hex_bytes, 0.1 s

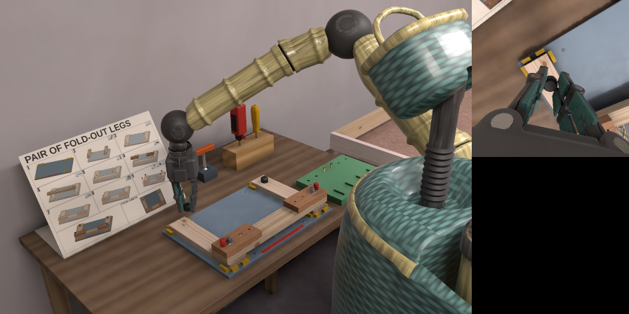R -177 758 1207, 1 100 0, 100 -1 -5, 20. Camera 862, -2 46 89, 100 5 0

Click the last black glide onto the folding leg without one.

7E37D481B800800800EAD
